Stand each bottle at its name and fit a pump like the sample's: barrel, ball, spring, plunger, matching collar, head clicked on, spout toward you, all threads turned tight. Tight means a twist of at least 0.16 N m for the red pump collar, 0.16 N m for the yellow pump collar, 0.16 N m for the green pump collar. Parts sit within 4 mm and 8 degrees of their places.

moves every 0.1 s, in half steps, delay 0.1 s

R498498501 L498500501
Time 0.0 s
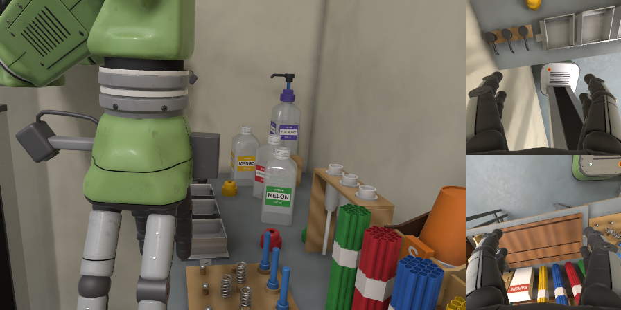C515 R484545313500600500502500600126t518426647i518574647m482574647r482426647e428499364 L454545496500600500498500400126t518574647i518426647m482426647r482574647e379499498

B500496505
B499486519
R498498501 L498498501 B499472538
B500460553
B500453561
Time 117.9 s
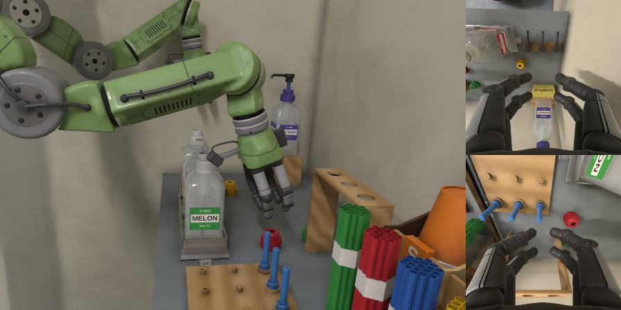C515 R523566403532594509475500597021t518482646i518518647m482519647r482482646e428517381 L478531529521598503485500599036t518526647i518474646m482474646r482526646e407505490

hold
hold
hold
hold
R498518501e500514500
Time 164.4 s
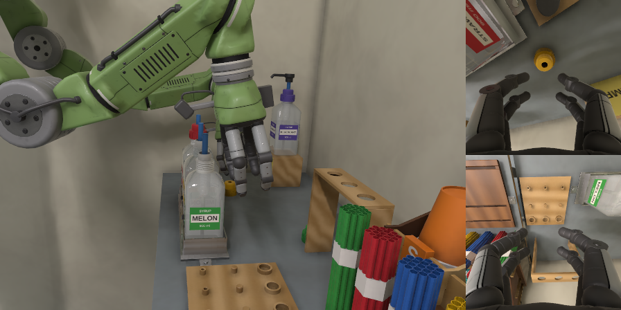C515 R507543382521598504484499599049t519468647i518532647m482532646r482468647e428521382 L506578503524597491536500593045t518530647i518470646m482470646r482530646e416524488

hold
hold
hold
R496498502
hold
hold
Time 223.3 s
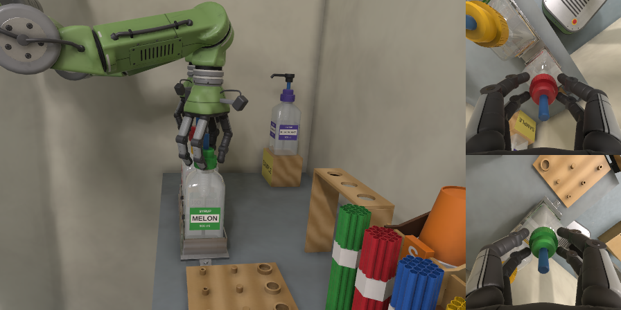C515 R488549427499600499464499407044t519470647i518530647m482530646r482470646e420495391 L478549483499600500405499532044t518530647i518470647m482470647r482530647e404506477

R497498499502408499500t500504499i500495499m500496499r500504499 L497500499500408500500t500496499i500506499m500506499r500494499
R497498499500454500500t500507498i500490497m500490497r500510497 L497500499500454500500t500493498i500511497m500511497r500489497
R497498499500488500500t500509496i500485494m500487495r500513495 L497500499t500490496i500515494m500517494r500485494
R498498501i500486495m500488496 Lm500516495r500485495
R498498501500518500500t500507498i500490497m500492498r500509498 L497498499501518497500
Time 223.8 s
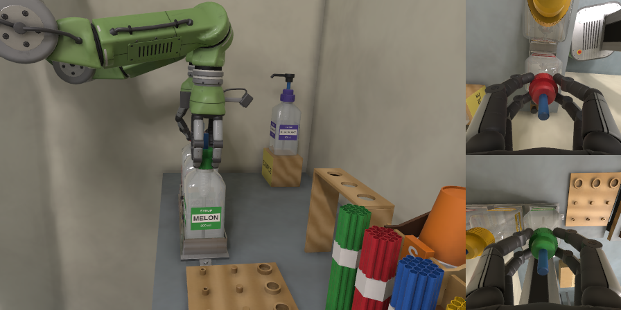C515 R488549427500600500517500401029t519478646i518522646m482522646r482477646e420493391 L478550483499600500402499480028t518522646i518478646m482477646r482523646e405507477

R497498499500548500500 L497498499501548497500t500495499i500508498m500509498r500491498
R497498499500578500500 L497498499500578500500
R497498499499602498500 L498498501500602500500m500509497
R500498500499614498500 L498498501500614500500t500494498i500509497m500510497r500489497
R498500501500618500500t499508498i500487497m500490497r500511497 L497498499500618500500t500493497i500511496m500512496r500487496
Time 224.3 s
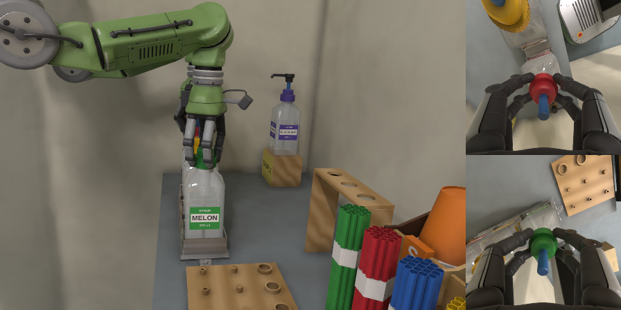C515 R488549427500600500455500411029t519478646i518523646m482522646r482477646e420496391 L478550483500600500409500541028t519522646i518478646m482477646r482523646e404506477

R497500499500618500500t499509497i500485496m500488496r500513496 L499498498500618500500t500492497i500513496m500513496r500486496
R497498499500618500500t499510497i500484495m500487496r500514496 L497500499500618500500t500492497m500514495r500485495
R497498499500618500500i500485495 L497498499500618500500
R497498499500620500500 L497498499500620500500
R497500499500620500500 L497498499500620500500i500513495
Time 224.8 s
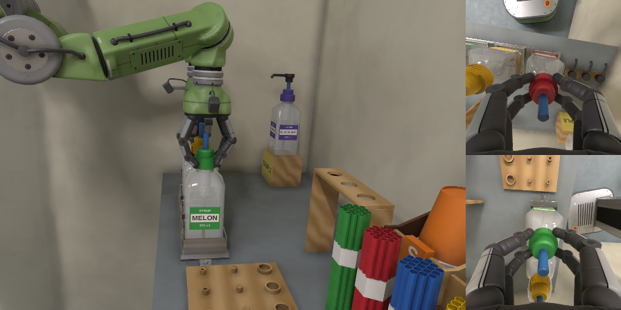C515 R488550427500600500400500498028t518478646i518522646m482522646r482478646e420502391 L478550483500600500494500600027t519521645i518478646m482478646r482522646e403503477

R498500501500618500500 L497498499500618500500
R498498501500620500500 L498500501500620500500
R498498501500620500500 L498498501500620500500
R497498499500618500500 L497498499500618500500
R497500499500618500500 L497498499498618501500
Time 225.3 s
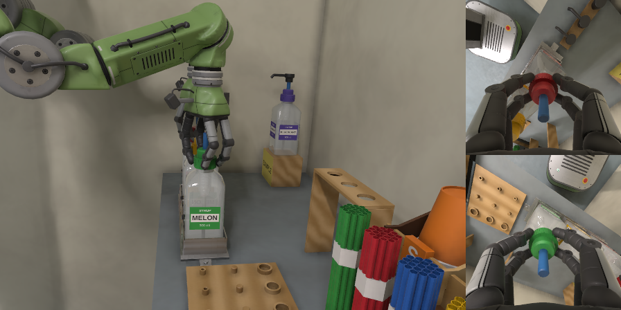C515 R488550427501600500453500588028t518478646i518522646m482522646r482478646e421507392 L479550483500600500586500551027t519521645i518478646m482478646r482522646e402499477

R497500499500618500500 L497498499498618501500
R498498501500618500500 L497500499500618500500
R498498501501620502500 L497500499500620500500
R497498499500620500500 L497498499500620500500
R497498499500618500500 L498498501500620500500
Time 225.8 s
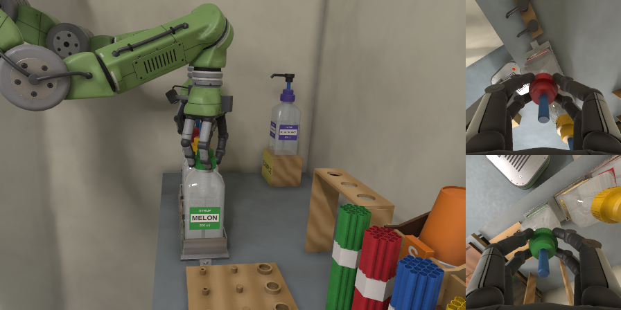C515 R488550427500600500557500582028t518478646i518522646m482522646r482478646e422511392 L479550483500600500585500447027t519521645i518479645m482478646r482522646e402495477

R497498499502618499500 L497498499500618500500
R497500499500620500500 L496498500500618500500
R497500499500620500500 L497498499500620500500e500466500
R498498501500618500500 L498500501500618500500
R498498501500618500500 L498500501500618500500t499494498i501511497m501511496r501488496
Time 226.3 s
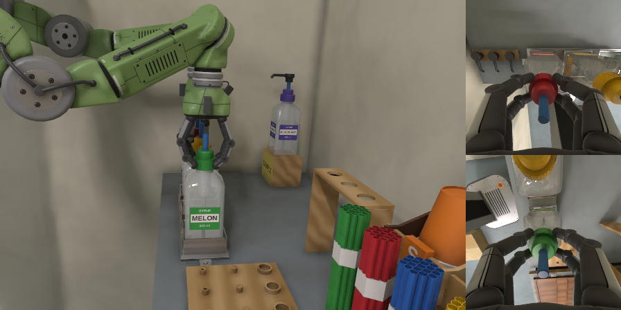C515 R488550427500600500599500488028t518478646i518522646m482522646r482478646e424515393 L479550483500600500491500400027t519521645i518478645m482478646r482522646e401489477

R498498501500592500500t500508497i500487496m500490497r500510497 L497498499500594500500t498493498i501513496m501512496r501486495
R497498499500546500500t500510496i500486495m500488496r500512496 L497498499498548501500t498493498i501513496m501513496r501485495
R497498499i500485495m500487496 Li501515495m501512496r501485495
L497498499500504500500i501516496m501510497r501486496
Li501515496m501510497r501486496
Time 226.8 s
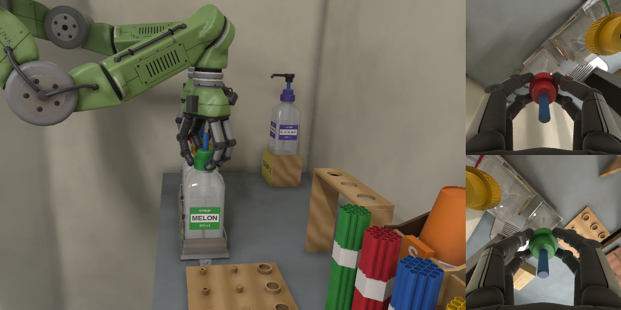C515 R488550427500600500580500440028t518478646i518522646m482522646r482478646e424515393 L479550483500600499444499417028t520521645i518477646m482480645r482522646e401487477

Rt500505498i500492497m500493498r500506498 Li502515496m502510497r502486496
R497496499500498500500t500500501i500499500m500500501r500501500 Li502516495m502510497r502486496
R497496499500496500500t500499500i500501500m500501500r500499500 Li502516495m502510497r502486496
R497498499500496500500t500499500i500501500m500502500r500499500 Li502516495m502510497r502486496
R497498499500494500500t500498500i500502500r500498500 Li502516495m502510497r502486495
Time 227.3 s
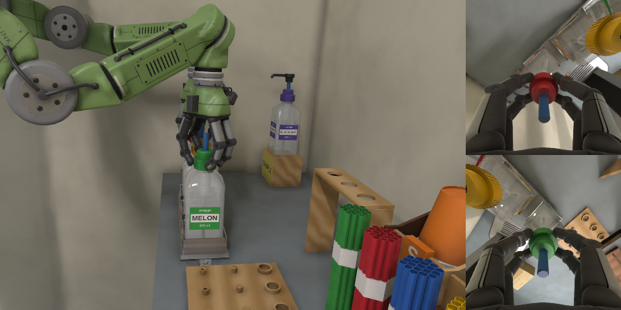C515 R488550427500600499581500442032t518476647i518524646m482524646r482476646e424515393 L479550483500600500444500417028t520521645i518477646m482480645r482522646e401487477

R497498499502492499500t500497500i500502500m500503500r500498500 Li502516495m502510497r502486495
R497498499502466499500t500495500i500505500m500505500r500495500 Li502516495m502510497r502486495
R497498499500424500500i500506500m500505500 Li502516495m502510497r502486496
R498498501500394500500i500504500 Li502516495m502510497r502486496
R497498499500384500500i500501500r500498500 Li502516494m502510496r502486495
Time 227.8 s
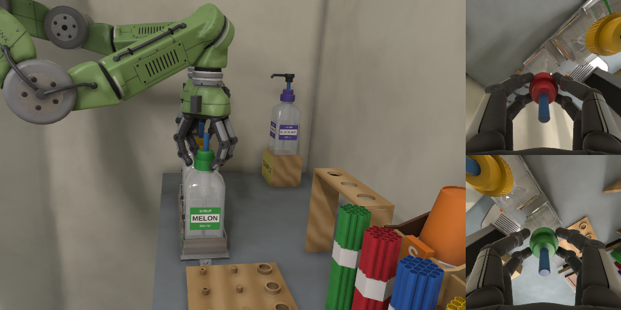C515 R487550427500600500597500478043t518471646i518530647m482529646r482471646e423514393 L479550483500600500444500417028t520521645i518477646m482480645r482522646e401487477

R499498498500382500500 Li503516495m503510497r503486495
R497500499500382500500 Li503516495m503510497r503486495
R497500499500382500500 Li503516495m503510497r503486495
R497498499502382499500 Li503516495m503510497r503486495
R497498499502382499500t500505500i500495500m500495500r500505500 Li503516495m503510497r503486495
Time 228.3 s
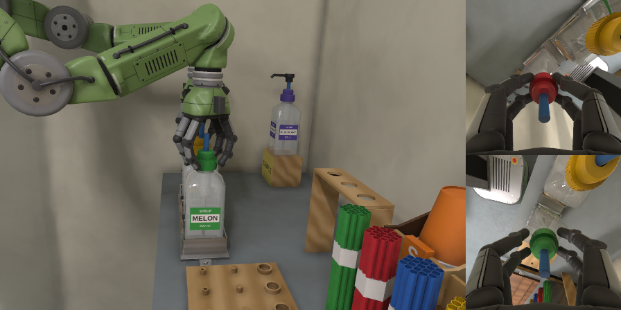C515 R487550427500600500565500576044t518471646i518530647m482530646r482470646e422511392 L479550483500600500444500417028t520521645i518477646m482480645r482522646e402487477

R497498499500382500500t500510500i500489500m500489500r500511500 Li503516495m503510497r503486495
R500498500500408500500t500503499i500495499m500495499r500505499 Li503516495m503510497r503486495
R500498500500454500500t500501500i500499500m500500501r500501500 Li503516495m503510497r503486495
Rt500503499i500496499m500496499r500504499 Li503516495m503510497r503486495
Rt500509498i500489497m500490497r500511497 Li503516495m503510497r503486495
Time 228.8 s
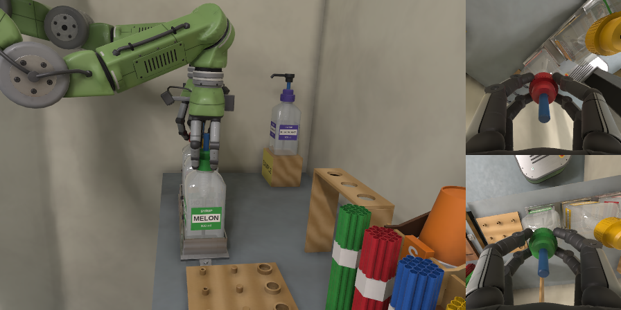C515 R488550427500600500496500600033t518476646i518524646m482525647r482475646e422509392 L479550483500600500444500417028t520521645i518477646m482480645r482522646e402487477

R497500499499516498500t500509498i500488497m500487496r500513497 Li504516495m504510497r504486495
R497500499499544498500 Li504516495m504510497r504486495
R497498499500572500500 Li504516495m504510497r504486495
R497498499500594500500i500490497m500487497r500511497 Li504516495m504510497r504486495
R497498499500606500500t500508498i500490497m500485496r500513496 Li504516495m504510497r504486495
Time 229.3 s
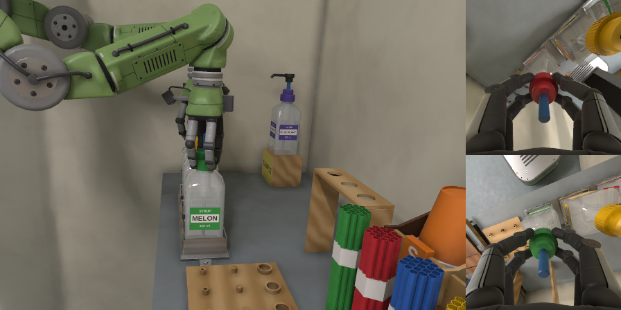C515 R487550427500600500533500595023t519480646i518519645m482524646r482477646e422510392 L478550483500600500444500417028t520521645i518477646m482480645r482522646e402487477

R500500500500612500500t500506498i500492497m500480494r500516495 Li504516495m504510497r504486495
R499502498500612500500t500506498i500492497m500481494r500518494 Li504516495m504510497r504486495
R500500496500612500500t500504498i500496498r500519494 Li504516495m504510497r504486495
R500500496500614500500i500498499 Li504516495m504510497r504486495
R499500498500612500500i500502501 Li504516495m504510497r504486495
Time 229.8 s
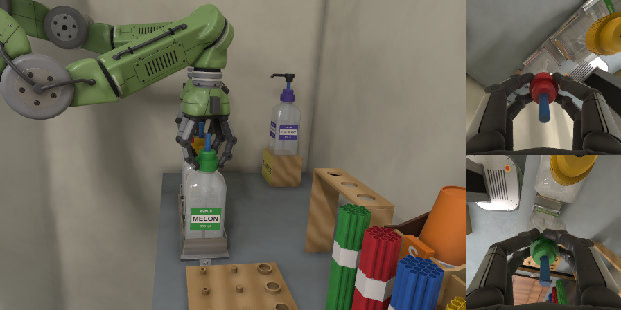C515 R487550427500600500597500525000t519488643i518504640m482529647r482475647e423514393 L478550483500600500444500417028t520521646i518477646m482480645r482522646e401487477

R497498499500606500500i500505502m500477493 Li504516495m505510497r504486495
R497498499500592500500 Li505516495m505510497r505486495
R497498499500582500500 Li505516495m505510497r505486495
R497500499500560500500 Li505516495m505510497r505486495
Ri500507503m500475493 Li505516495m505510497r505486495
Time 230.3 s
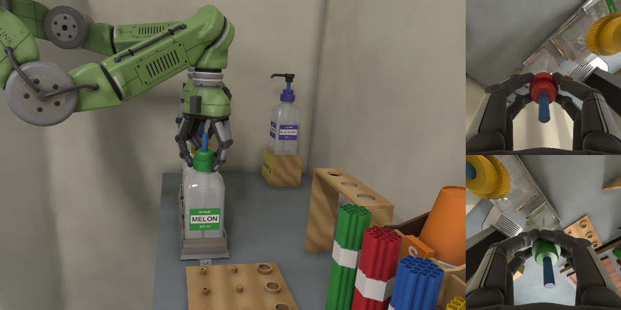C515 R488551427500600499584500445000t519488643i518501639m482532648r482478646e424516393 L479550483500600500444500417028t520521646i518477646m482480646r482522646e401487477

R496498497502510499500 Li505516495m505510497r505486495
Li505516495m505510497r505486495
Li505516495m505510497r505486495
Li505516495m505510497r505486495
R497500499500500500500t500498501i500509504m500477494r500513496 Li505516495m505510497r505486495
R497500499500498500500t500491502i500518506m500486497r500504498 Li505516495m505510497r505486495
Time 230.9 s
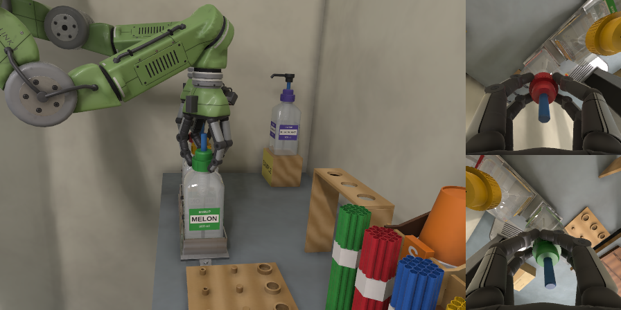C515 R488550427500600500580500440000t519488643i518502639m482532647r482478646e424516393 L479550483500600500444500417028t520521646i518477646m482480646r482522646e401487477

R497498499500498500500t500484503i500526507m500496499r500494500 Li505516495m505510497r505486495
R496500497501498502500t500484503i500527507m500499499r500492501 Li505516495m505510497r505486495
R499500498500496500500i500522503r500493500 Li505516495m505510497r505486495
R499498498500494500500i500509501 Li505516495m505510497r505486495
R497496499500490500500i500502500r500499500 Li505516495m505510497r505486495
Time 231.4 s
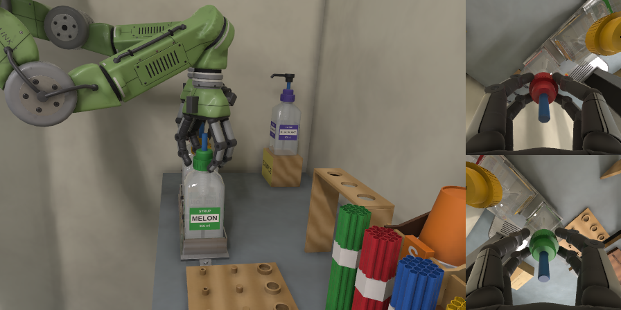C515 R488551427500600499582500443046t519470647i518531647m482530647r482469647e424516393 L479550483500600500444500417028t520521646i518477646m482480646r482522646e402487477

R497498499500486500500 Li505516495m505510497r505486495
R498498501500462500500 Li505516495m505510497r505486495
R497498499500432500500i500499500 Li505516495m505510497r505486495
R497498499502412499500 Li505516495m505510497r505486495
R497498499502406499500 Li505516495m505510497r505486495
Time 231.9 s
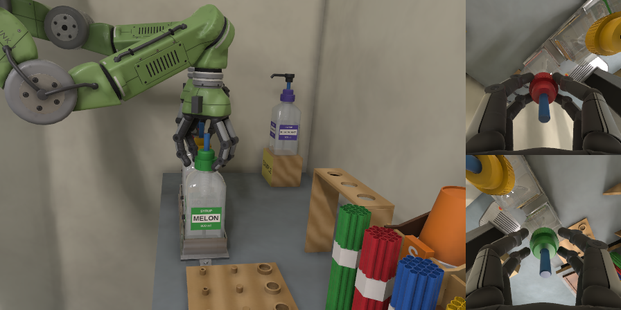C515 R487551427500600499597500478046t519469647i518531647m482531647r482469647e423515393 L479550483500600500444500417028t520521646i518477646m482480646r482522646e402487477

R497498499500430500500 Li505516495m505510497r505486495
R497500499500468500500 Li505516495m505510497r505486495
Re500486500 Li505516495m505510497r505486495
R500498500500500500500 Li505516495m505510497r505486495
Li505516495m506510497r505486495
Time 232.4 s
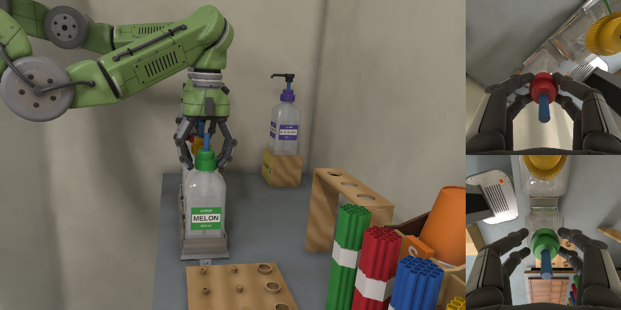C515 R487551427500600500598500518046t519469647i518531647m482531647r482469647e423513393 L479550483500600500444500417028t520521646i518477646m482480646r482522646e402487477

Rt500501500i500499500 Li505516495m506510497r505486495
R499498498t500507500i500494500m500494500r500506500 Li505516495m506510497r505486495
R501496497t500512500i500488500m500488500r500512500 Li505516495m506510497r505486495
Rt500503499i500495499m500495499r500505499 Li505516495m506510497r506486495
Rt500507498i500489497m500489497r500511497 Li506516495m506510497r506486495
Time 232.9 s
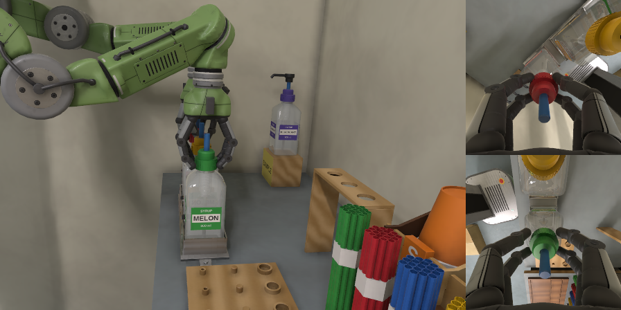C515 R488550427500600500598500518032t519477647i518525647m482524647r482476647e423513393 L479550483500600500444500417028t520521646i518477646m482480646r482522646e402487477

R498498501t500510496i500485495m500486495r500513495 Li506516495m506509497r506486495
Rt500509497i500489497m500490497r500510497 Li506516494m506509496r506485494
R497498499500518500500t500507498 Li506516494m506510496r506486494
R497498499500544500500 Li506516495m506509497r506486495
R499498498500570500500 Li506516494m506509497r506486495
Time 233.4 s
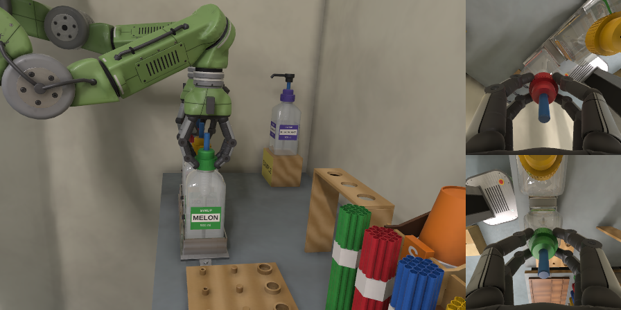C515 R488550427500600500600500509029t519478646i518522646m482522646r482478646e423513393 L479550483500600500444500417028t520521645i518477646m482480645r482522645e401487477

R499498498500590500500t500509497i500490497m500489497r500510497 Li506516494m506509497r506486495
R497498499499576498500t500510497i500490497m500487497r500511497 Li506516494m506509497r506486495
R498498501499538498500t499512496i500486495m500487496r500512496 Li506516494m506509497r506486495
R498498501500512500500r500511497 Li506516494m506509497r506486495
Ri500487496 Li506516494m506509497r506486495
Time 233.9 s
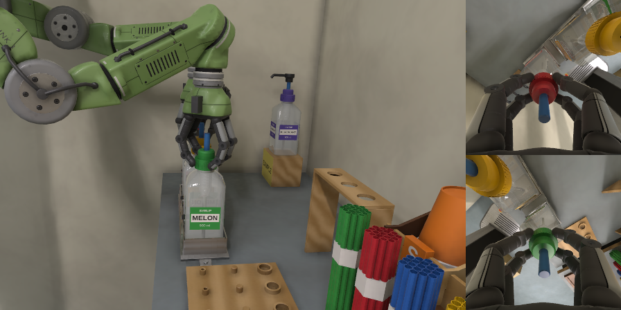C515 R488550427500600499591500458028t519478646i518521646m482522646r482479645e424515393 L479550483500600500444500417028t520521645i518477646m482480645r482522645e401487477

Rt500510497i500488496 Li503516495m503509497r503486495
R497498499500502500500t500505498i500494498m500493498r500505498 Lt499497499i503508498m503504499r503493498
R497498499500500500500t501500500i500501500m500500501r500501500 L497498499500500500500t500501500i500500501m500499500r500500501
R497498499500498500500t500499500m500501500r500499500 L497498499500498500500i500499500r500501500
R497498499500498500500t500499500i500502500m500502500r500499500 L497498499500498500500t500502500i500499500m500498500r500501500
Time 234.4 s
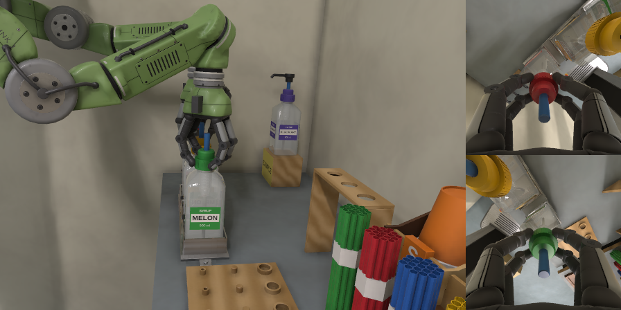C515 R488550427500600499591500459030t519477646i518523646m482524647r482478646e424515393 L478550483500600500445500417030t520522646i518476646m482479646r482523646e401487477

R499498498500496500500t499498500i500502500r500498500 L497500499500496500500t500502500i500498499m500498500r500502499
R500498500502494499500t499497500i500503500m500503500r500497500 L497500499500494500500t500503500i500497500m500497500r500503500
R498488501500494500500t500493500i500507500m500506500r500493500 L498486501500494500500t499507500i500494500m500492500r500507500
R498470501500492500500t500495500r500492500 L498466501500492500500i500493501m500491501r500506501
R499450498498486501500 L498438501500480500500t498504501i500496501m500494501
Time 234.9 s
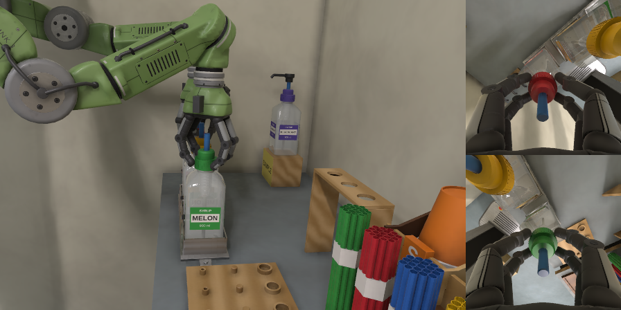C515 R488549427500600500593500464041t518471646i518528646m482528646r482472646e424513393 L479548483500600500449500414041t520528646i518471646m482473646r482528646e401486477

R499432498497478499500r500498500 L499414503500464500500i500499501m500498501
R510424497497466499500 L500412513500454500500t499496501i500505500m500504500r500496500
R530424497496452500500 L499430530500448500500t500495500m500505500r500495500
R551430491494436501500 L498458550501444502500t500495500i500506500m500505500
R569440482493422499500 L498486563501438502500t500495500i500505500m500505500r500495500
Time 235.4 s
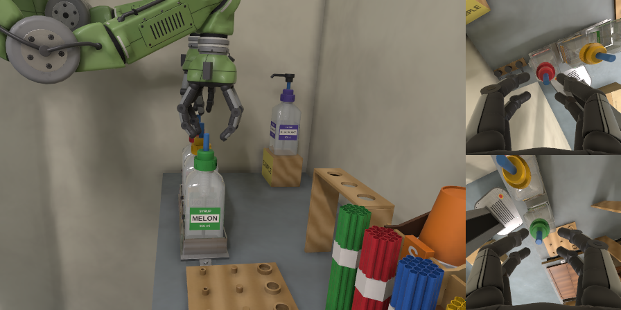C515 R492531426500600497600500495046t518469646i518531646m482531646r482469646e430494396 L479529487500600500484500401038t518526647i518472647m482472647r482527646e403479479

R578454469492414497500 L498516568500430500500i500505500m500505500r500496500
R580466454491408495500 L497546562500422500500t500497499i500505499m500504499r500496499
R567480441493410495500 L496570551500412500500t500493498i500510497m500510497r500490497
R550492429492412493500 L498588541502404499500t500499500i500501500m500501500r500499500
R529504417494414492500 L499598534502398499500t500502501
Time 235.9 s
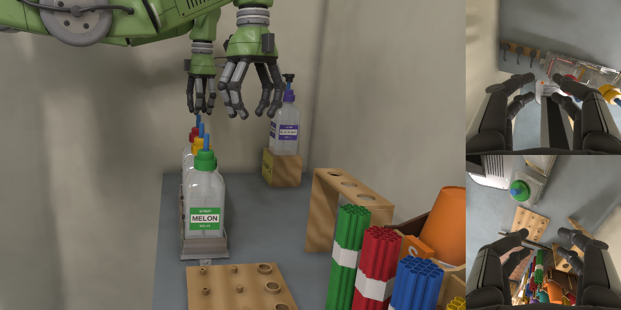C515 R512522415507599492573500569046t518469646i518531646m482531646r482469646e439486394 L479540504500600499554499416022t518519646i518482645m482481645r482518645e404489485

R509514409496416491500e463496460 L501604529502398499500r500504502
R488522406497418490500e444506458 L502610526502398499500e503530505
R469530404497418490500 L503618525502400499500
R460532413498428492500 L503612521502414499500
R462526432497448495500 L505590515501438497500
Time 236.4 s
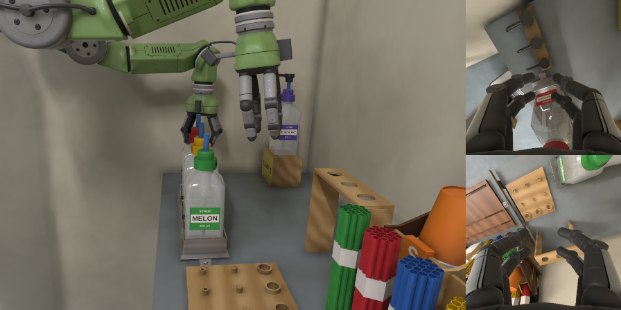C515 R512528390519598500505499600046t518469646i518531646m482531646r482469646e424489384 L479569511499600499600501492028t518522647i518479647m482478646r482522647e408499488

R472518456498468496500e476504492 L504560509501462497500e507528505
R487508482 L502526504501484497500
hold
R498496501498500501500
hold
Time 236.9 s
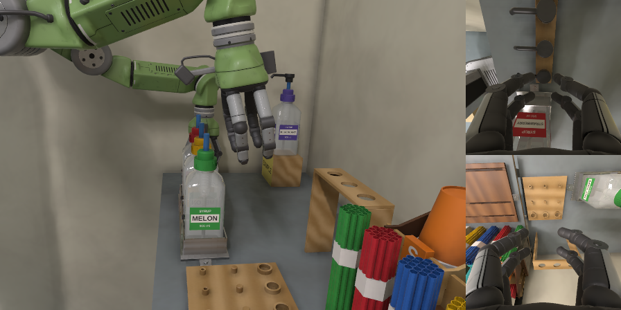C515 R507531383521598504485500599046t518469646i518531646m482531646r482469646e420490383 L480580513500600499599500516028t518522647i518479647m482478646r482522647e408502489

hold
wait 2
L500500500
R497498499
hold
hold
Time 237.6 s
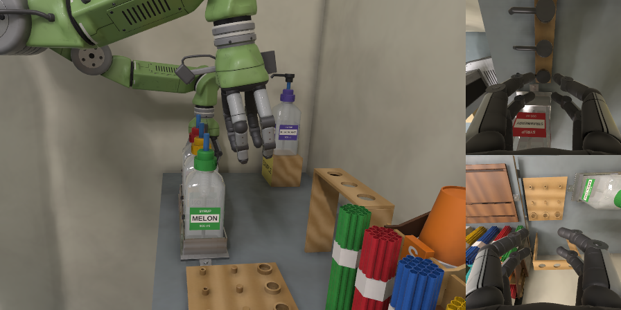C515 R507531383520598503485500599046t518469646i518531646m482531646r482469646e420490383 L481580513500600500599500516028t518522647i518479647m482478646r482522647e409502489

hold
L496520502e503514501
L497542504t500497500i500503500m500502500r500497500
L496552502t500491500i500508500m500508500r500491500
L501546502502500499500t500496500i500502500m500503500r500497500
L497532499t500494498i500508497m500508498r500492497
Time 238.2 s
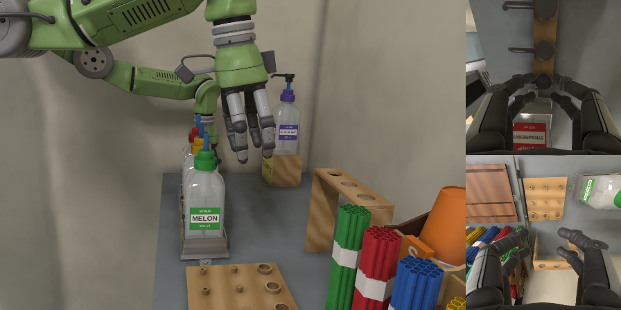C515 R507531383520598503485500599046t518469646i518531646m482531646r482469646e420491383 L480589513500600499599500516018t518517647i518483647m482482646r482517647e411505489

Lt500497500i500502500m500502500r500497500
Lt500495500i500504500m500504500r500496500
Li500502501
Li500503500m500504500r500497500
Lt500495498i500507497m500507497r500492497
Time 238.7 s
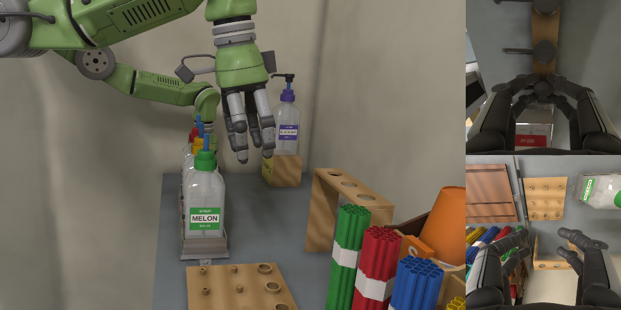C515 R507531383520598503485500599046t518469646i518531646m482531646r482469646e420491383 L480591513500600500599500516010t518512647i518486646m482486646r482513647e411505489

Lt500489495i500515493m500515493r500484493
Lt500486493i500520490m500520490r500479490
Lt500486493i500520491m500519491r500480490
hold
L497494499
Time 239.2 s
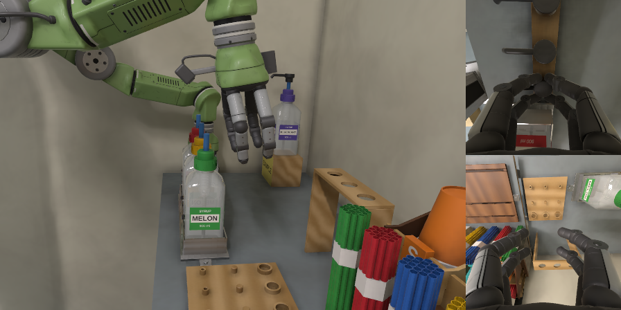C515 R507531383520598503485500599046t518469646i518531646m482531646r482469646e420491383 L480591513500600500599500516002t519508645i518491645m482490644r482509645e411505489

L498476501
L502456499
L513430494500498500500
L526410485500496500500
L541394475500496500500
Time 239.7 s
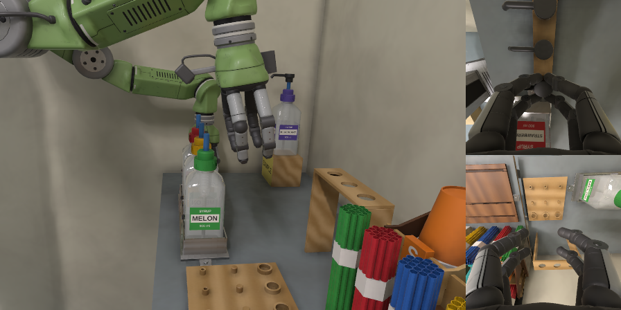C515 R507531383520598503485500599046t518469646i518531646m482531646r482469646e420491383 L482580513500600500599500517001t519508645i518491645m482491644r482509645e410503488

L552388466500496500500
L556384455500494500500
L552388448499494503500
L546394440499494503500
L540400432500494500500
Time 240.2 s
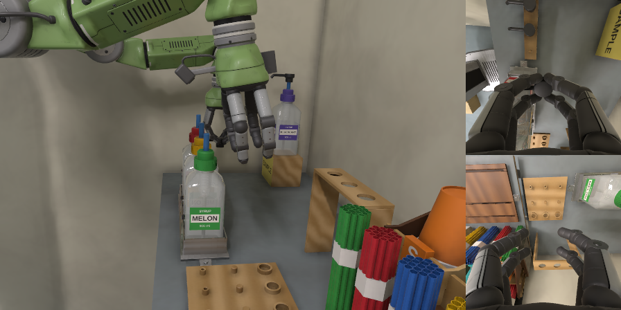C515 R507531383520598503485500599046t518469646i518531646m482531646r482469646e420491383 L496551501500600500598500521001t519508645i518491645m482491644r482509645e421490485

L529412423500494500500
L518426418498494501500
L505440411498494501500
L496450404500494500500
L483464392500494500500
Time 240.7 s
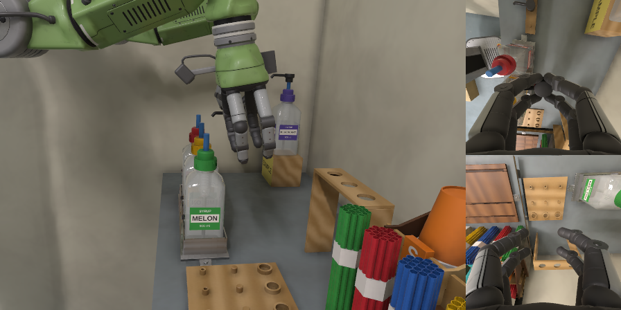C515 R507531383520598503485500599046t518469646i518531646m482531646r482469646e420491383 L502531479500600500596500527001t519508645i518491645m482491644r482509645e426481475

L474474383
L465484379498496501500
L459492375498496501500
L457498374
L458502378
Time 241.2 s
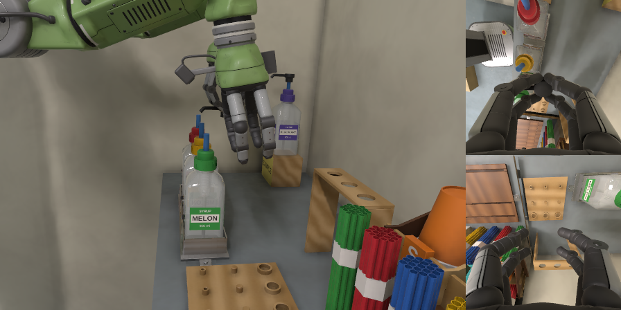C515 R507531382520598503485500599046t518469646i518531646m482531646r482469646e420491383 L495526447500600501595500531001t519508645i518491645m482491644r482509645e421483461

L463504398
L471502423
L484500459
hold
hold
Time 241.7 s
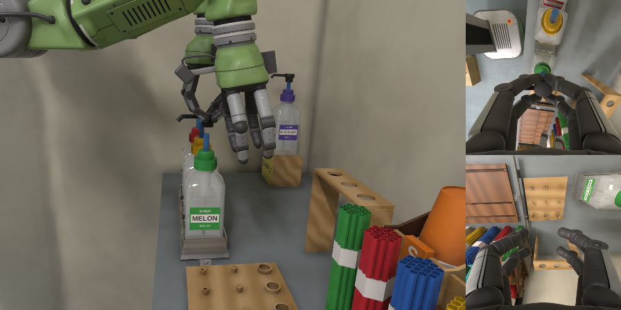C515 R507531382520598503485500599046t518469646i518531646m482531646r482469646e420491383 L488527426500600501595500531001t519508645i518491645m482491644r482509645e419484454

hold
hold
hold
L496498502
hold
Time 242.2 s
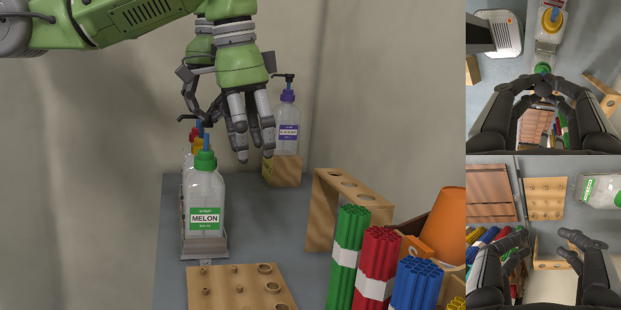C515 R507531382520598503485500599046t518469646i518531646m482531646r482469646e420491383 L488527427500600500595500531001t519508645i518491645m482491644r482509645e419484454

hold
L494506501500498500500
L493512499
L496516500
L498514501
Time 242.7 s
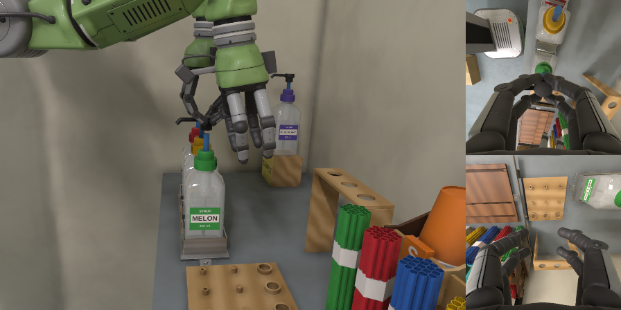C515 R507531383520598503485500599046t518469646i518531646m482531646r482469646e420491383 L488529427499600500595500531001t519508645i518491645m482491644r482509645e418485454

L498514501e498504501
L496514502e498504501
L496516502e496508502
L496520502e498510501
L494522501
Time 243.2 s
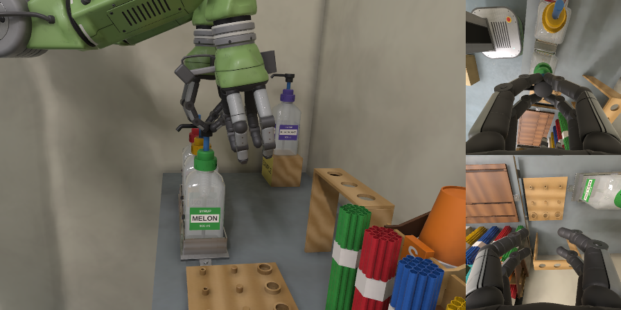C515 R507531382520598503485500599046t518469646i518531646m482531646r482469646e420491383 L488532426500600500595500531001t519507644i518491645m482491644r482509645e418486454

L496520502
L496524502
L495528503
L495530503
L495532503
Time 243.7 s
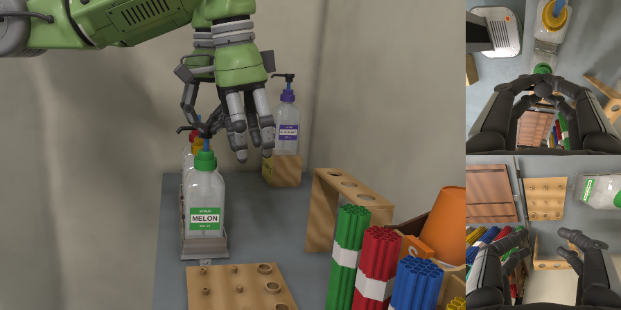C515 R507531383520598503485500599046t518469646i518531646m482531646r482469646e421491383 L488533426501600500595499532000t520507644i518491644m482491644r482509644e418487454

L495536503
L496530502
hold
hold
hold
L495522503
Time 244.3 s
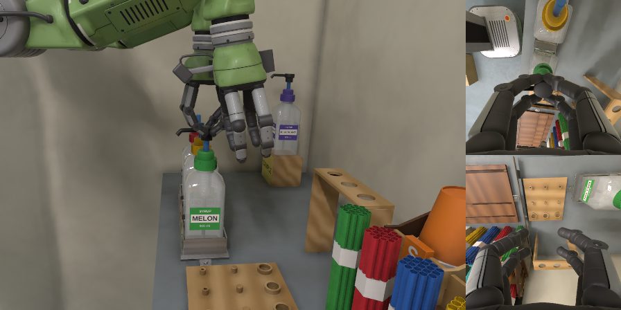C515 R507531383520598503485500599046t518469646i518531646m482531646r482469646e421491383 L488534426501600500595499532000t520507644i518491644m482491644r482509644e418488454

L495512503t499490496i500517493m500516493r500482492
L496506502t499497498i500509496m500509496r500490495
L496500502t499509501i500495500m500494501r500505500
L495498503t499518502i500484502m500484502r500516502
L495496503t499518502i500482502m500483502r500517502
